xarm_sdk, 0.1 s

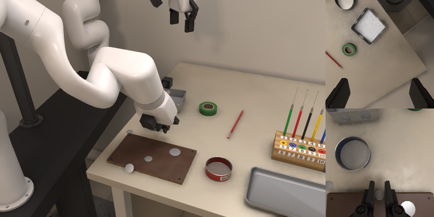R 465 -123 65, 7 46 -88, 99 -15 0, 15. L 463 164 270, 0 -1 -100, -66 75 -1, 89. Camera 635 -772 566, -21 81 -55, 97 24 -1
right.set_servo_cartesian([465.4, -123.2, 65.4, 180.0, -28.0, 81.6])
right.set_gripper_position(143)
left.set_servo_cartesian([462.8, 164.3, 269.7, -179.5, -0.5, -138.8])
left.set_gripper_position(850)

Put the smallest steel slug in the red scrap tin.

right.set_servo_cartesian([495.8, -139.1, 75.3, 179.7, -28.7, 77.8])
right.set_gripper_position(91)
left.set_servo_cartesian([462.9, 164.4, 269.7, -179.5, -0.5, -138.8])
